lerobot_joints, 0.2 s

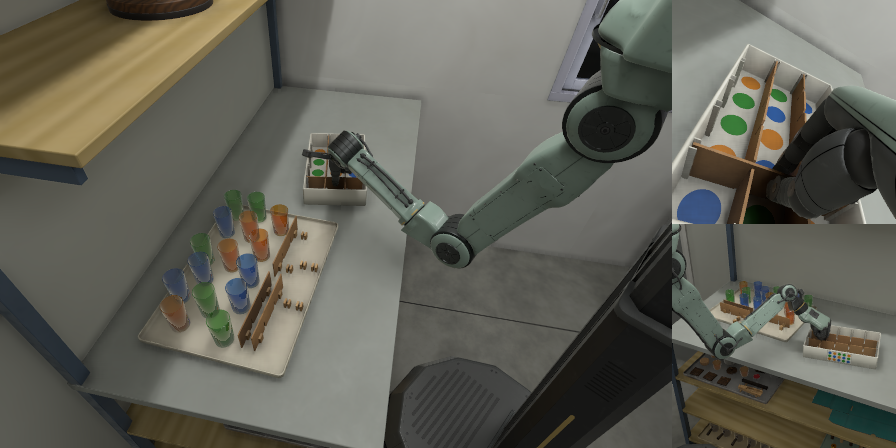R joints -6 18 97 -34 -87 60, 685 -48 53, 18 -1 -98, 51 -85 11, 0, tips 20 46 149, 22 65 151, 8 54 76, -13 51 67. Torso joints 632. Base. Camera -2 673 817, 50 -52 -69, -72 -70 1
{"j1.pos": -5.8, "j2.pos": 17.8, "j3.pos": 97.5, "j4.pos": -34.5, "j5.pos": -86.9, "j6.pos": 60.1, "grip.pos": 0, "thumb_x.pos": 19.6, "thumb_y.pos": 46.3, "thumb_z.pos": 148.7, "index_x.pos": 22.2, "index_y.pos": 64.6, "index_z.pos": 150.5, "middle_x.pos": 8.3, "middle_y.pos": 53.8, "middle_z.pos": 76.0, "ring_x.pos": -13.4, "ring_y.pos": 51.3, "ring_z.pos": 67.5, "t1.pos": 631.8, "forward.pos": 0.0, "left.pos": 0.0, "turn_left.pos": 0.0}

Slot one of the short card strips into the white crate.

{"j1.pos": -5.8, "j2.pos": 17.8, "j3.pos": 97.3, "j4.pos": -34.5, "j5.pos": -86.8, "j6.pos": 60.1, "grip.pos": 0, "thumb_x.pos": 19.7, "thumb_y.pos": 45.5, "thumb_z.pos": 148.5, "index_x.pos": 22.5, "index_y.pos": 64.8, "index_z.pos": 150.1, "middle_x.pos": 8.3, "middle_y.pos": 53.3, "middle_z.pos": 76.3, "ring_x.pos": -13.4, "ring_y.pos": 51.3, "ring_z.pos": 67.4, "t1.pos": 631.7, "forward.pos": -0.1, "left.pos": 0.0, "turn_left.pos": 0.0}
